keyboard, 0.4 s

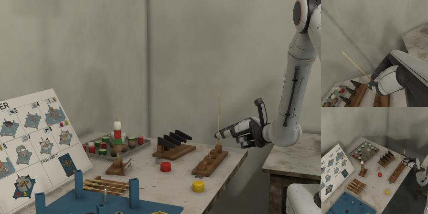R 219 438 1558, -84 34 41, 44 0 90, 0, tips 22 52 177, 23 81 179, 10 63 96, -14 59 85, -31 57 77. Base. Camera 522, 0 21 98, 100 0 0

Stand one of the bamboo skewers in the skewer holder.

> f14 s1 i1
